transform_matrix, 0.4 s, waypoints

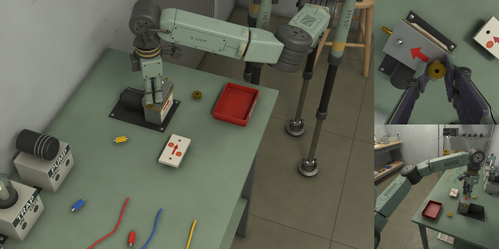R 539 -496 116, 0 0 -100, 97 23 0, 25. Base. Camera 1483 -398 1057, -66 0 -75, 1 100 -2
matrix: -0.234 0.972 -0.002 0.539 0.972 0.234 -0.002 -0.496 -0.002 -0.003 -1.000 0.116; gripper: 0.025
base: 0.000 0.000 0.000

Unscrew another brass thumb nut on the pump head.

matrix: -0.432 0.902 -0.002 0.539 0.902 0.432 -0.003 -0.497 -0.002 -0.003 -1.000 0.117; gripper: 0.013
